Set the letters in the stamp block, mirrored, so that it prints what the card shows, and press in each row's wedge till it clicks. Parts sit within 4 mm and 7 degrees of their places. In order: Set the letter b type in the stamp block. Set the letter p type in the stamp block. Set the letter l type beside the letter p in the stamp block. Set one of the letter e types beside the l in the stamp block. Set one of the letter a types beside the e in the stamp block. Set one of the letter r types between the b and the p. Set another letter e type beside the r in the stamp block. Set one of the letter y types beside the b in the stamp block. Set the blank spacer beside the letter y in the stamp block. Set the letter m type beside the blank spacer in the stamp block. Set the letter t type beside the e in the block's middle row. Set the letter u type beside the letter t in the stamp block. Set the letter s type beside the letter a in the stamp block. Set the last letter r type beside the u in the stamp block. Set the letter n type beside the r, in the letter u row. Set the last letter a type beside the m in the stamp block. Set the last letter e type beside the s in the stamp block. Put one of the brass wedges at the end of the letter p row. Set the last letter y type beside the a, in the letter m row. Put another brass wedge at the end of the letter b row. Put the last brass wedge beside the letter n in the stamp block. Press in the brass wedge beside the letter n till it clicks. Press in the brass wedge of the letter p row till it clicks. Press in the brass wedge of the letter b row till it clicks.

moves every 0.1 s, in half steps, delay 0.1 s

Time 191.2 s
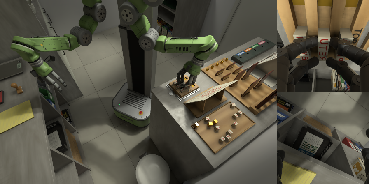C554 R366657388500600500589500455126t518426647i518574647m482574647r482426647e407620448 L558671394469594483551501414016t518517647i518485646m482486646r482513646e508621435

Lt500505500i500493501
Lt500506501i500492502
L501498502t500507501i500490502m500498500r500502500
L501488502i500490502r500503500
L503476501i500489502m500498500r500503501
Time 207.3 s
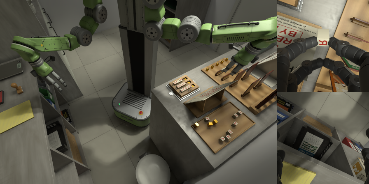C554 R367657388500600500589500455126t518426647i518574647m482574647r482426647e407621448 L613647392485598511572503569013t518514646i518485646m482495643r482507643e553598416

L408564506461572515500t500492497i500512496m500503499r500497499
L402544507461576511500t500493497i500510496m500501499r500499499
L402524507463578506500t500494498i500508497m500499500r500501500
L408510506464578503500t500495499i500507498m500498501r500502501
L412504509465578500500m500499501
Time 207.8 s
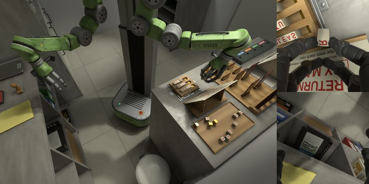C554 R367657388500600500589500455126t518426647i518574647m482574647r482426647e407621448 L588662393473596492596528501013t518515646i518485646m482494644r482508644e534610425

L423500513467578495500t500494498i500508497r500499500
L432500515469580494500t500495498i500507498m500499500r500501500
L443504515473576494500t500496498i500505498m500498500r500502500
L456508513478568495500t500497499m500497501r500503501
L472510511486550498500i500504499m500497501r500503501
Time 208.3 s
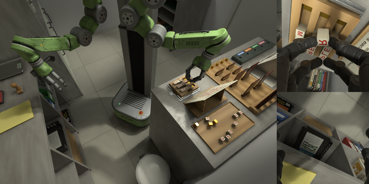C554 R366657388500600500589500455126t518426647i518574647m482574647r482426647e407621448 L568663396468594486570513430014t518515647i518485647m482492644r482509644e516614431

L484508507493530499500t500496498i500506498m500499500r500501500
L494504505498514501500t500495498m500501500r500499500
Li500507498
Lt500493497i500511496m500505498r500495498
Li500512496m500506498r500495498
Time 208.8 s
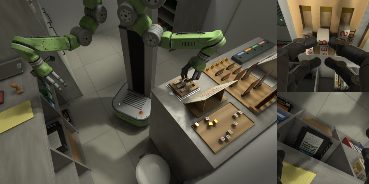C554 R367657388500600500589500455126t518426647i518574647m482574647r482426647e407621448 L563664397466593488549507413014t518514646i518484647m482490645r482511645e513614433

Li500510497m500504499r500497499
Lt500494498m500501500r500499500
Li500508497r500500501
Lt500495498i500507497m500499500r500501500
Lt500496499i500506498m500497501r500502501
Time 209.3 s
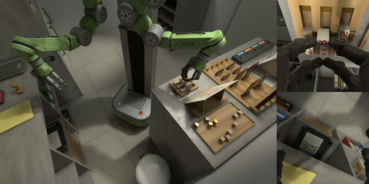C554 R367657388500600500589500455126t518426647i518574647m482574647r482426647e407621448 L563664397466593488550507413014t518514646i518485647m482494644r482508644e513614433

Lt500497499i500505498m500496501r500503500
Lr500503501
Li500504499
L503506501t500495498i500507497m500501499r500499499
L502516499499500498500t500493497i500510496m500504498r500496498
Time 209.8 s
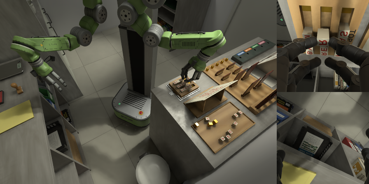C554 R367657388500600500589500455126t518426647i518574647m482574647r482426647e407621448 L563664397466593488550507413014t518515647i518484647m482490645r482511645e513614433

L502520499501500497500m500505498r500495498
L500518500t500491497i500513496m500507498r500493498
L500512500t500490496i500515494m500507497r500493497e500502500
L502506499i500514495m500505498r500495498e502496499
L503504501497500499500t500492497i500512496m500502499r500498499
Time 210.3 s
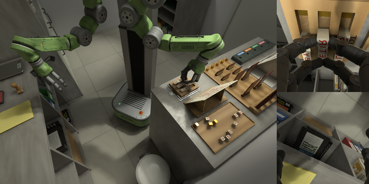C554 R367657388500600500589500455126t518426647i518574647m482574647r482426647e407621448 L563669397467594489550507413013t518514646i518485647m482494643r482507644e513617433

L500506504495500498500t500494498i500509497m500500501r500500501
L495508504494500496500t500495499i500508498m500499501r500501501
L495512502493500494500t500496499i500507498m500498501r500502501
L495510502494500496500i500506498m500497501r500503501
L496504502t500497499i500505498m500497501r500503501
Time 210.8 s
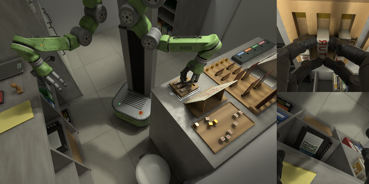C554 R367657388500600500589500455126t518426647i518574647m482574647r482426647e407621448 L563671397469594485550502413014t518515647i518485647m482493644r482508645e511620434

Li500504499m500497501r500503501
Lm500497501r500503501
Lt500498499i500503499
Lt500499499i500502499m500499500r500501500
Lt500499500i500501500m500501500r500499500
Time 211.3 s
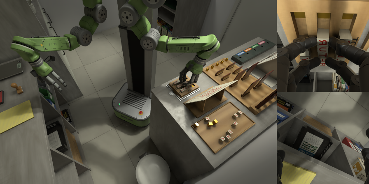C554 R367657388500600500589500455126t518426647i518574647m482574647r482426647e407621448 L562672397470594483550501413015t518515647i518484647m482489646r482512646e510621434

Lt500501500i500499500m500501500r500499500
Lt500502500i500498500m500499500r500501500
Lt500503500i500498500m500498500r500502500
Lt500503500i500497500m500497500r500503500
Lt500505501m500497500r500503500
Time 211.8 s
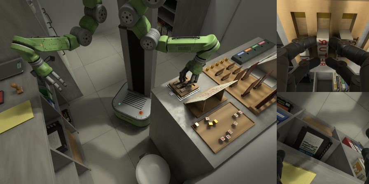C554 R366657388500600500589500455126t518426647i518574647m482574647r482426647e407621448 L562672397470594483550501413018t518516647i518482647m482488646r482513646e510621434

hold
Lt500505501
Lt500505501
L502494499t500506500m500496500r500503500
L502482499t500506500i500500499m500495500
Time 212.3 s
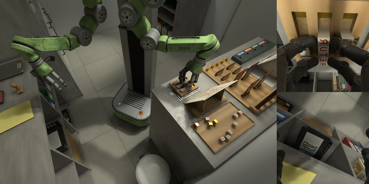C554 R366657388500600500589500455126t518426647i518574647m482574647r482426647e407621448 L562672397470594483550501413023t518518647i518480647m482486646r482516646e510621434

L506464499499496498500t500506500r500503500
L512448497498490495500m500497501r500502501
L531444490499476494500t500498500
L558448478502458495500t500496500
L579450466507448497500r500501500e560486477
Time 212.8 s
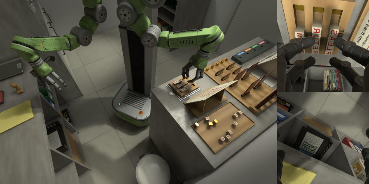C554 R366657388500600500589500455126t518426647i518574647m482574647r482426647e407621448 L567660395476595480561498421027t518523646i518480647m482480647r482519647e511615434

L591448459513442501500e578486469
L592446456515440500500e581480466
L587440454515438495500e573474463
L579434451517436488500e563474460
L572432446515432484500e558478454
